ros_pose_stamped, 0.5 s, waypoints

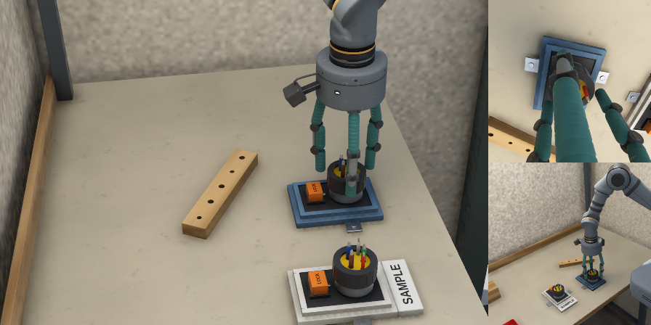R 437 98 924, 0 0 -100, -82 57 0, 73. Camera 674 1091 1677, -6 -81 -59, -99 11 -4
pose: {position: {x: 0.4370, y: 0.0982, z: 0.9244}, orientation: {x: 0.466, y: -0.885, z: -0.001, w: 0.000}}
gripper: {position: 0.0732}

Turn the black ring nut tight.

pose: {position: {x: 0.4382, y: 0.0989, z: 0.9384}, orientation: {x: 0.464, y: -0.886, z: 0.000, w: 0.000}}
gripper: {position: 0.0739}
